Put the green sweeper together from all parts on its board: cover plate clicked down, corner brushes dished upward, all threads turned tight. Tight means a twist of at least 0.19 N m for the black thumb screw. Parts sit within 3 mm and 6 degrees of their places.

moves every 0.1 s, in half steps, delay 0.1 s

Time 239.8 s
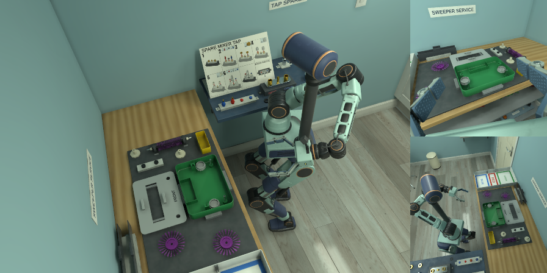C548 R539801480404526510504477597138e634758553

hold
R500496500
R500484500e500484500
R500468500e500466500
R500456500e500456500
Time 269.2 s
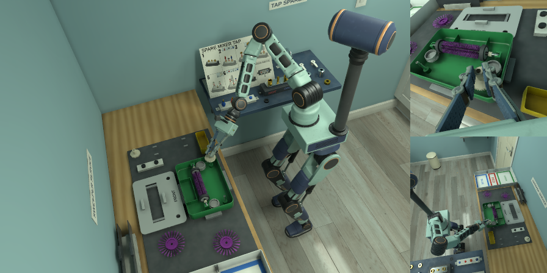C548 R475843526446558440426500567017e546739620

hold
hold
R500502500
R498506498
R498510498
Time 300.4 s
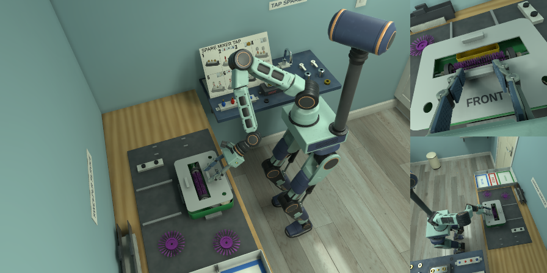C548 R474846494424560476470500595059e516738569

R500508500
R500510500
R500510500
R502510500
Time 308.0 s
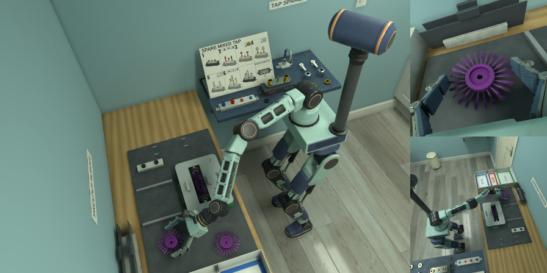C548 R429861417420554474469500595121e517787508

R532418526500494500500
R555438547500490500500e474408578
R572462562500486500500e475418592
R580482568500482498500e483426591
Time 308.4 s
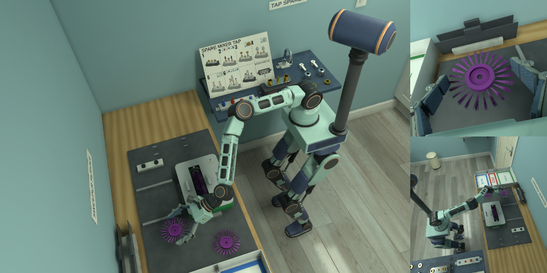C548 R438845425421554469463500593121e513768520

R582494567500478498500e489438587
R584496569500476500500
R584498569500476500500
R586498569500476498500
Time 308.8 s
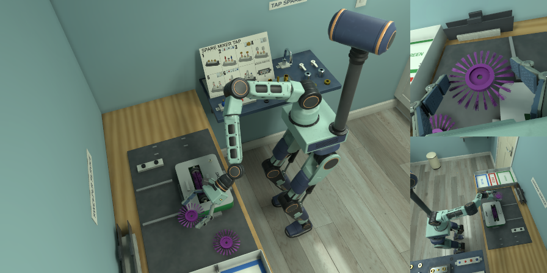C548 R456843440427553456448500586121e510754539

R586500569500476498500
R586504569502476500500
R584512565500478500500
R582518563500480498500
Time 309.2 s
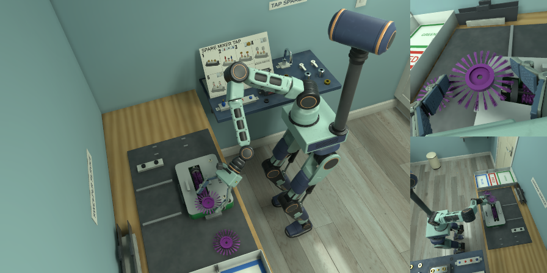C548 R475843456436554445434499575121e511747558

R565522552500484498500
R550526541500488500500
R536524530500494500500
R527520520500496500500
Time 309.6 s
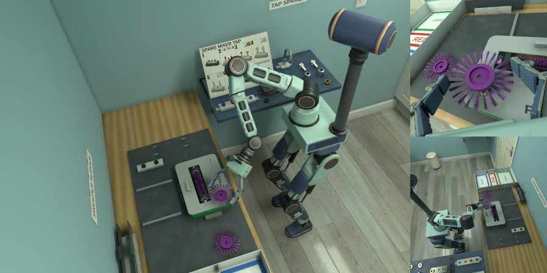C548 R488848467443554438427500568121e511748571

R515512509
hold
R500502500500500498500
hold
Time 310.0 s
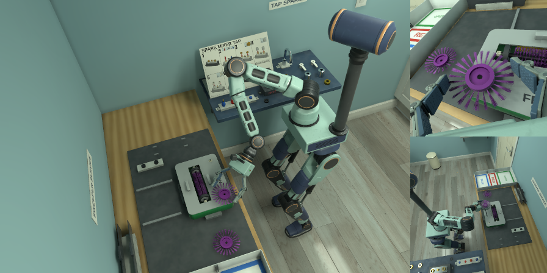C548 R491850469444554437426500567121e510751573

hold
R498500500
R498502500502500500500
R498506500
R498508500502500500500
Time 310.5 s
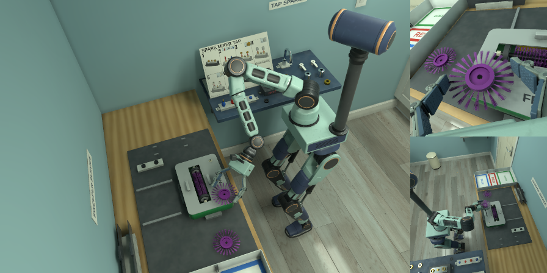C548 R490850469444554438426500567121e510751573

R500510500
R500512500
R500512500
R500510500
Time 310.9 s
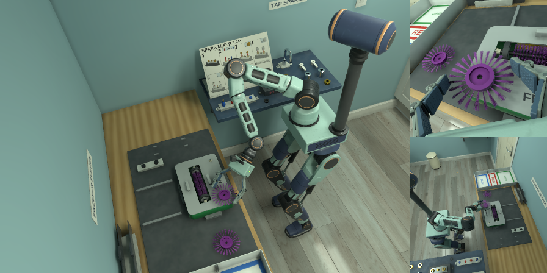C548 R490852469444555438426500567121e509752573

R502510500
hold
R500502500
hold
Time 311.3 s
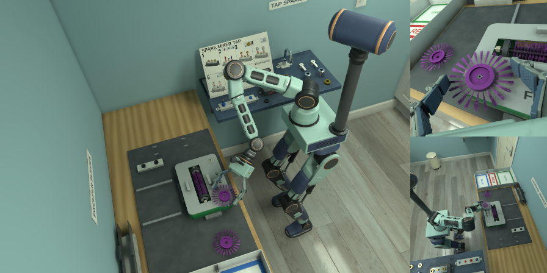C548 R490854469444555438426499567121e509754572

hold
R500502500500500500513
hold
hold
hold
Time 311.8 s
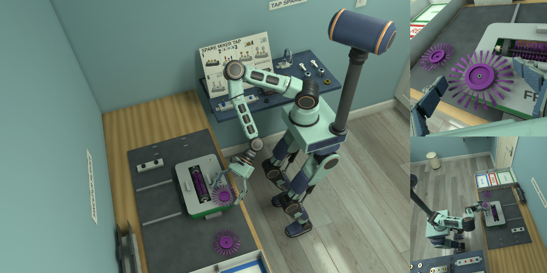C548 R490854469444555438426499567133e509755572

hold
hold
R500488500
R500470500
R501460482500500500504
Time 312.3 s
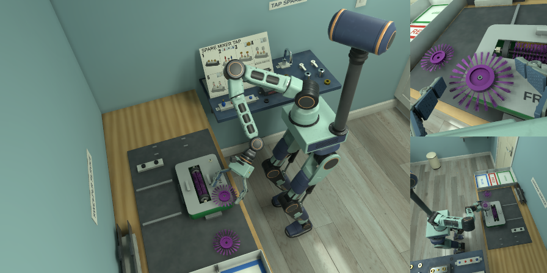C548 R490852469444555438426499567134e509754572

R499462452
R500480422502500498500
R501502404
R502518396
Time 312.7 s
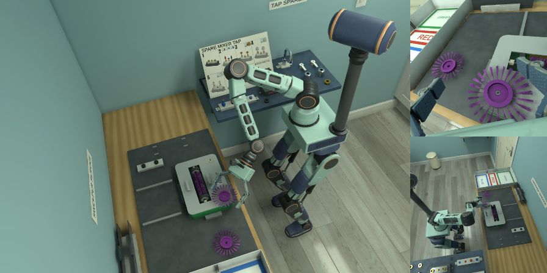C548 R490846457444556438426500567138e511747565

R502526396502500498500
R500528398
R500532402
R501536412
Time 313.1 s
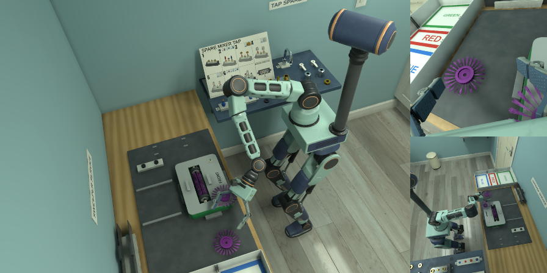C548 R491852434445557439426500567138e509754544

R502534432502500500500
R501528452
R500524466500500498500
R499516480
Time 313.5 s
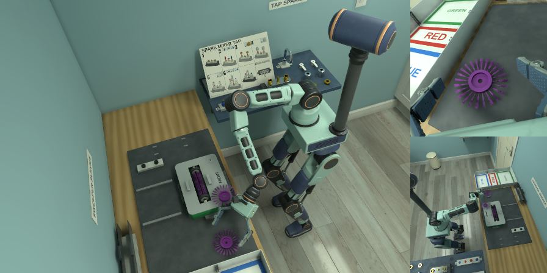C548 R491859420445558440426499567138e510763529

R500506492
hold
hold
hold
R498512500
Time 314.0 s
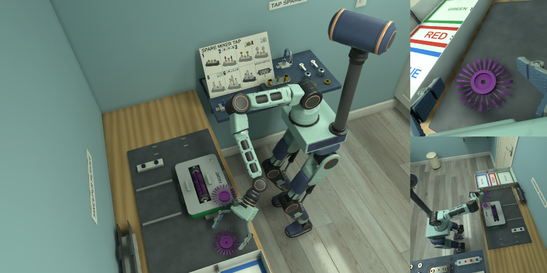C548 R491860418445558439426500567138e510765527

R498522498
R498528498
R498528500
R498524500
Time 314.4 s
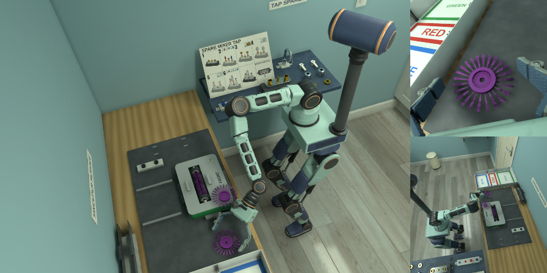C548 R491865417445558439426500567138e510769527

R500518500
hold
R500502500
hold
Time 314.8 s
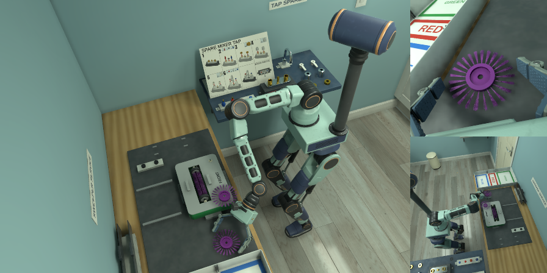C548 R491868417445558439426500567138e509772526

R500500500500500500479
hold
hold
hold
hold
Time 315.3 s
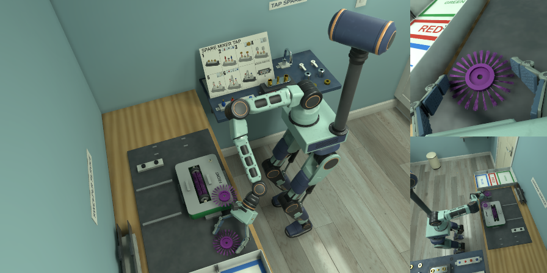C548 R491868417445558439426500567121e509772526

hold
R500500500500500500495
hold
hold
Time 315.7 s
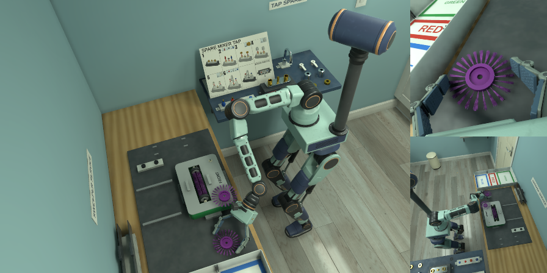C548 R491868417445558439426500567121e509772526

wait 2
R500482500
R500460500
R498434504
R499416512
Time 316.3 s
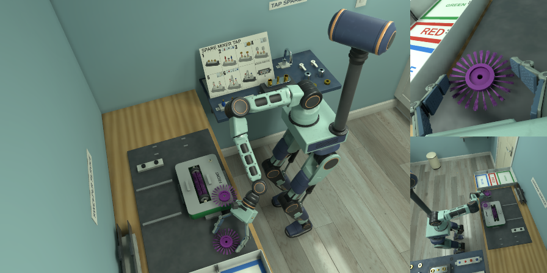C548 R491863417445558439426500567121e509769527

R496418536e512420539
R490434563
R487458583
R483478595
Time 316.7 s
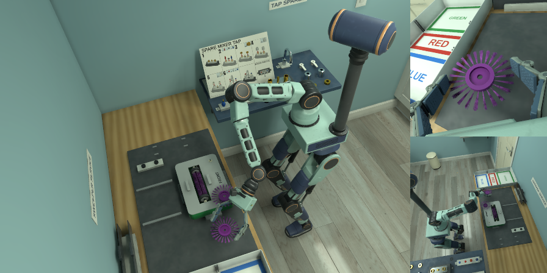C548 R490848423445558439426500567121e511753536

R484490601
R484494601
R484494603
R484496603
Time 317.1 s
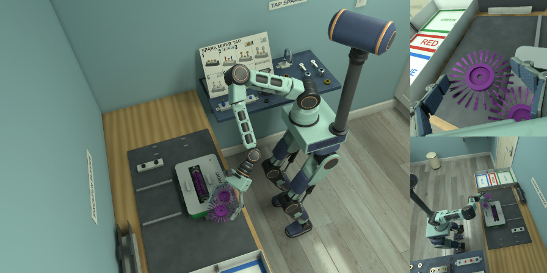C548 R486843444445558439426500567121e511746555

R484496599
R484498599
R484500603
R484502603
